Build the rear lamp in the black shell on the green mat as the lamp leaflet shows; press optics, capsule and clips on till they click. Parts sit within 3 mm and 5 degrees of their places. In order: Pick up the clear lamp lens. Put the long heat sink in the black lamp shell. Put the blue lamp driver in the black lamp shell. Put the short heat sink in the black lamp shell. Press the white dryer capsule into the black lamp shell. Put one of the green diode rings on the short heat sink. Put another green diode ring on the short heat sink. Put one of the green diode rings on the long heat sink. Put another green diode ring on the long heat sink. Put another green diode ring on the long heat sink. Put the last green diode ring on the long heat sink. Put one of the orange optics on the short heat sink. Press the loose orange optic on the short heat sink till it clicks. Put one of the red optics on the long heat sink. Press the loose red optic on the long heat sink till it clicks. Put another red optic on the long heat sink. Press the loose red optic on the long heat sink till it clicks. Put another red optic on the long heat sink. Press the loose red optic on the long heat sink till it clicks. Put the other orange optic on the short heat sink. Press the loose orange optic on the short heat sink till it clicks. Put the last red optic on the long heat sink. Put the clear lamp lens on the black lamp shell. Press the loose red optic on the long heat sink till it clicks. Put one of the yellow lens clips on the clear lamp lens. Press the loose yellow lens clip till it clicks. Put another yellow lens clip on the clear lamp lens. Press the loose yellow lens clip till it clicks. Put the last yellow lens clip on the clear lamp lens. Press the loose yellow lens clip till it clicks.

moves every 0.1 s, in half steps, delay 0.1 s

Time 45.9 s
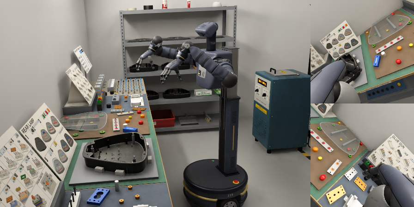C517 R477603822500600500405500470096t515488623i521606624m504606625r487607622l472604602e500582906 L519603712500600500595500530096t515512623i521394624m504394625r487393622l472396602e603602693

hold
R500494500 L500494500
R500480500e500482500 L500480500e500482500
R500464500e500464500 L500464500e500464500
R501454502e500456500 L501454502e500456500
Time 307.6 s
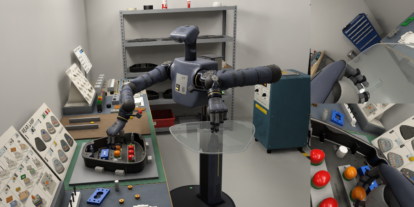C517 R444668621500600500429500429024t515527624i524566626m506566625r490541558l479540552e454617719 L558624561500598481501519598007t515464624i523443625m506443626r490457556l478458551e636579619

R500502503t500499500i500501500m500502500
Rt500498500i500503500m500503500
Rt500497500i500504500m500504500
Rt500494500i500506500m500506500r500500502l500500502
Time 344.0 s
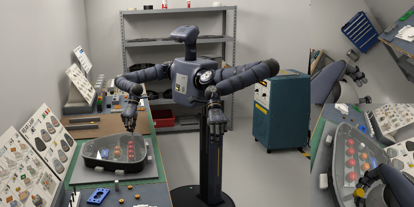C517 R461656651500600500459500409014t515533624i524562626m506561626r490543556l478542551e439611748 L558637561500598481501519598027t515474624i523432626m506433626r490460566l479461560e633572619

R500512503
R498512501
R498510501
R500508500
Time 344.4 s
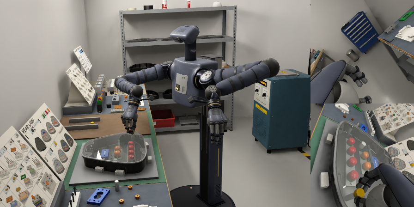C517 R461659651500600500459500409014t515533624i524562626m506561626r490543556l478542551e439612748 L558637561500598481501519598027t515474624i523432626m506433626r490460566l479461560e633572619

R500506500
R500504500
hold
hold
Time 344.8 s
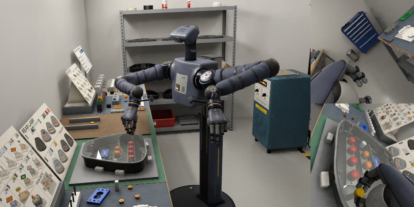C517 R461659651500600500458500409014t515533624i524562626m506561626r490543556l478542551e439613748 L558637561500598481501519598027t515474624i523432626m506433626r490460566l479461560e633572619

Rt502508498i499494499m500496499
Rt501500500i500500501m500499500
Rt500499500i500502500m500501500
Rt500498500i500503500m500503500
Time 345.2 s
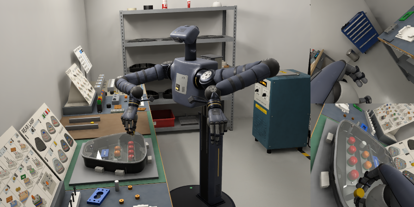C517 R461660651500600500458500409017t515531625i524563626m506563626r490543556l478542551e439613748 L558637561500598481501519598027t515474624i523432626m506433626r490460566l479461560e633572619

Rt500497499i500504499m500504499
Rt500495499i500504499m500505499r500499502l500499501
Rt500497500r500500504l501497503
Ri500501500m500501500r500499504l500499504
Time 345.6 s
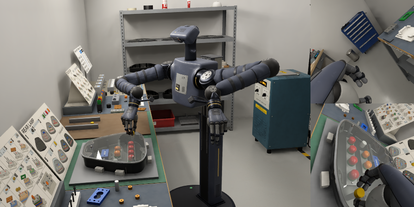C517 R461660651500600500458500409026t515527624i524567625m506567625r490542558l478540552e439613748 L558637561500598481501519598027t515474624i523432626m506433626r490460566l479461560e633572619

R500492500r500497504l501499503
R499480498r500498504l500501504
R495476494r500499505
R493480485r500501503l500500503e499482490
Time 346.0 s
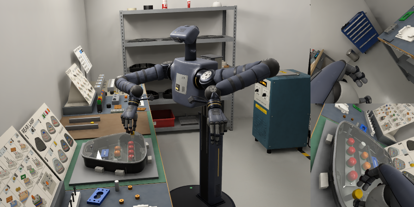C517 R461656650500600500458500409026t515527624i524567626m506567625r490540564l478540557e439611748 L558637561500598481501519598027t515474624i523432626m506433626r490460566l479461560e633572619

R490490479r500500502
R489500478r500500501
R493510485
R498520494l501500501
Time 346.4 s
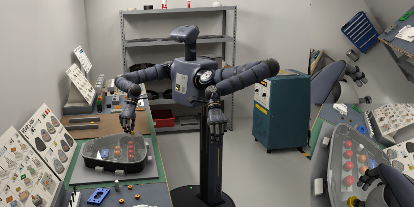C517 R459656646500600500459500409026t515526624i524567626m506567625r490540566l478540559e440610744 L558637561500598481501519598027t515474624i523432626m506433626r490460566l479461560e633572619

R500524500
R500532500t500501500l501499501
R499534498
R497534500
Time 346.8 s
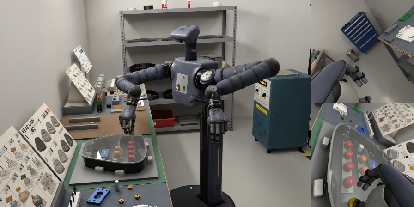C517 R459656646500600499459499409026t513526624i524567626m506567625r490540566l479539560e440611744 L559636562500598481501519598027t515474624i523432626m506433626r490460566l479461560e633571619

R496524501
R496508501t503501501
R498496504
R503490513
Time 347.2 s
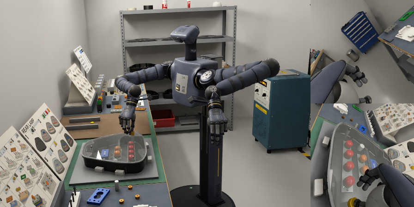C517 R459656646500600501459501409025t515527625i524567626m506567625r490540566l479539560e440610744 L558637561500598481501519598027t515474624i523432626m506433626r490460566l479461560e633572619

R510492521
R513498524t500499500
R510510521t499499500
R504518510
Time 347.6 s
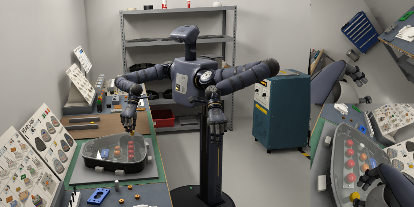C517 R461656651500600500458500409026t516527625i524567626m506567625r490540566l479539560e439611748 L558637561500598481501519598027t515474624i523432626m506433626r490460566l479461560e633572619

R500520500e500504503
R499518498
R500510500
R501504502
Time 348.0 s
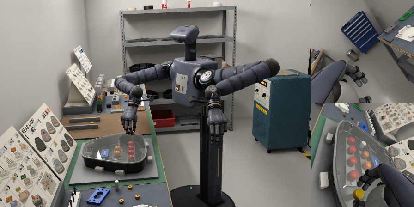C517 R461660651500600500458500409026t515526625i524567626m506567625r490540566l479539560e439612748 L558637561500598481501519598027t515474624i523432626m506433626r490460566l479461560e633572619

hold
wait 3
Rt500506500i500494500m500495500
hold
Rt500506500i500494500m500495500
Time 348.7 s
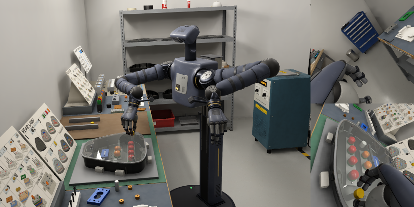C517 R461660651500600500458500409020t515529625i524564626m506564625r490540566l479539560e439612748 L558637561500598481501519598027t515474624i523432626m506433626r490460566l479461560e633572619

Rt500501500i500494500m500495500
Rt500502499i499498499m500499499
Rt501510497i499495498m500497498r500500499l500500499
Rt502518494i498493497m500494497r500500497l500500497
Rt502522492i498490496m500492496l501500497
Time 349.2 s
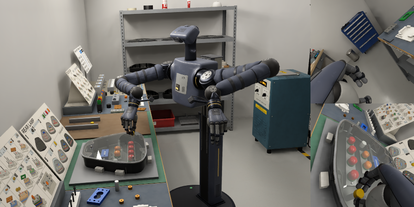C517 R461660651500600500458500409015t515531624i524561626m506561625r490540565l479539559e439612748 L558637561500598481501519598027t515474624i523432626m506433626r490460566l479461560e633572619

R500498500t502521493r500500497
R500494500m500492497r500500497l501501497
R500492500
R500492500i498489497r500500497l500500498
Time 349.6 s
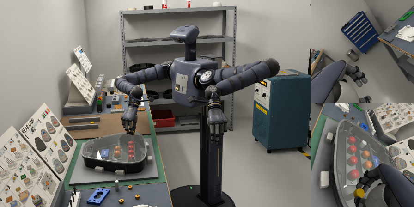C517 R461660651500600500458500409014t515532624i524561625m506561625r490540561l479539555e439612748 L558637561500598481501519598027t515474624i523432626m506433626r490460566l479461560e633572619

Rr500501497l500500498
hold
hold
R500496500t501510497i499494498m500496498
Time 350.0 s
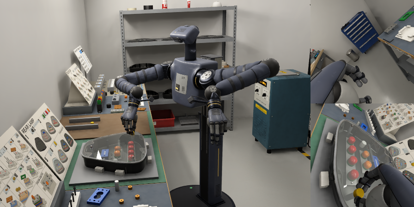C517 R461660651500600500458500409015t515532624i524561626m506561625r490541558l479540553e439612748 L558637561500598481501519598027t515474624i523432626m506433626r490460566l479461560e633572619

R500498500t500501500i500501500m500501500r500499501l500500501
Rt500499500i500502500m500502500
R500498500t500498500i500503500m500503500
Rt500497500i500504500m500504500
R500498500t500495500i500506500m500505500r500500502l500500501
R500478503i500504500r500501503l501499502
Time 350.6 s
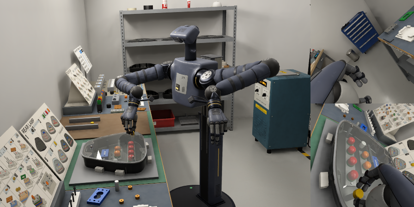C517 R461659651500600500458500409024t515527625i524567626m506566625r490540560l478540554e439612748 L558637561500598481501519598027t515474624i523432626m506433626r490460566l479461560e633572619

R495456510500502500500t500498500r500501503l501499503
R481448527500506500500r500501503
R466452546500510500500r500500502l500500502
R451468566500512500500r500500502l500500502e487476570
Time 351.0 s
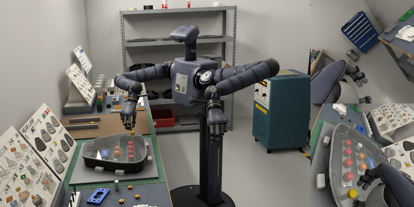C517 R458650654500600500456499410028t515525625i524569626m506568625r490541563l479539557e437607753 L558637561500598481501519598027t515474624i523432626m506433626r490460566l479461560e633572619

R445484580502514499500r500500502
R446496587502516499500l500500501
R451500590500518500500l500500501
R461500595500518500500
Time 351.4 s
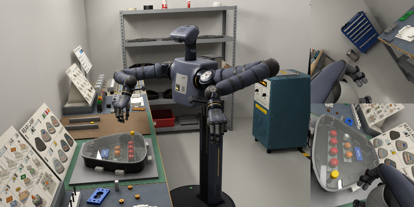C517 R447647671500600500446500416028t515525625i524569626m506568625r491541565l479539559e436605772 L558637561500598481501519598027t515474624i523432626m506433626r490460566l479461560e633572619

R468500597502516499500e513490597
R473500597502516499500
R477500599500516500500
R482500592501514502500
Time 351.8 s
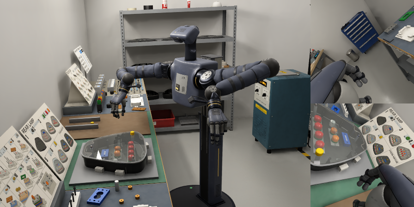C517 R440647692500600500436500423028t515525625i524569626m506568625r491541565l479539559e440604794 L558637561500598481501519598027t515474624i523432626m506433626r490460566l479461560e633572619

R486500581501512502500
R490500564502510499500
R494500548502508499500
R497500524
